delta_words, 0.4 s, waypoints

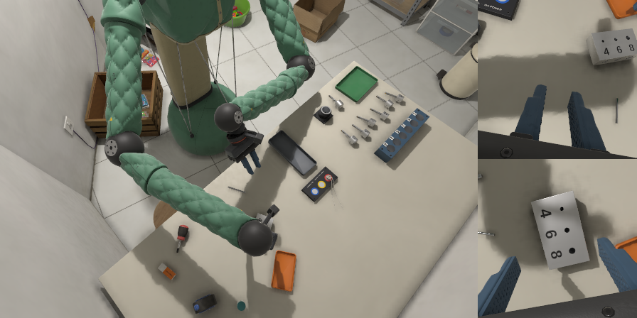R 76 931 170, 11 96 25, 92 -1 -38, 86. L 65 894 381, 41 79 -46, -70 -4 -71, 26. Camera 1021, 1 91 42, 100 -1 0

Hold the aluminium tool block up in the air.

R right 6 down 7 near 1 tipnear 1 ccw 1 tipleft 1 L left 16 down 19 near 3 tipaway 2 ccw 1 tipright 2
